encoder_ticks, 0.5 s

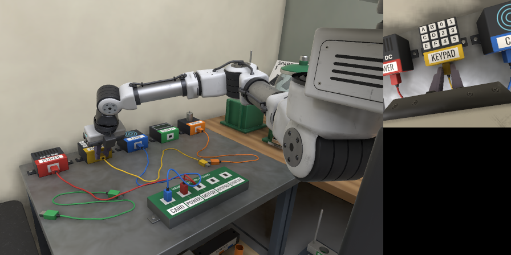R joints 32 96 -99 96 71 -69 -111, 853 139 886, 43 1 -90, 0 -100 -1, 18. Torso joints 631. Base. Camera 74 409 1286, 72 -59 -36, -62 -78 3
2416,3140,921,3140,2855,1259,789,18,631,0,0,2048

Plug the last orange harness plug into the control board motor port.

2416,3145,928,3142,2861,1246,802,32,631,0,0,2048
